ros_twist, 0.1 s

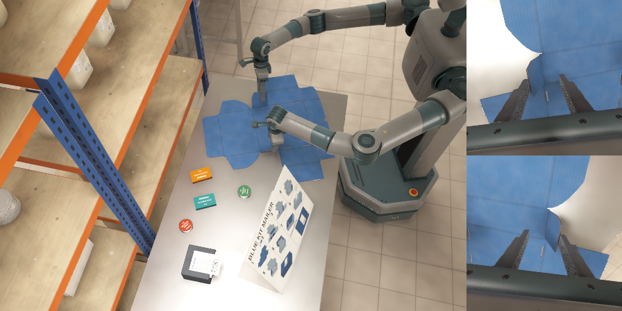R 758 -121 92, 0 19 -98, 3 -98 -19, 62. L 751 160 90, 2 -19 -98, 3 -98 19, 62. Base. Camera 959 1125 1626, -2 -52 -86, -99 11 -5

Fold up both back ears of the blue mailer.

right_twist: {linear: {x: -0.001, y: 0.147, z: -0.046}, angular: {x: 0.27, y: 0.00, z: -0.02}}
right_gripper: {position: 0.060}
left_twist: {linear: {x: -0.001, y: -0.144, z: -0.043}, angular: {x: -0.40, y: -0.02, z: -0.05}}
left_gripper: {position: 0.060}
cmd_vel: {linear: {x: 0.000, y: 0.000}, angular: {z: 0.00}}
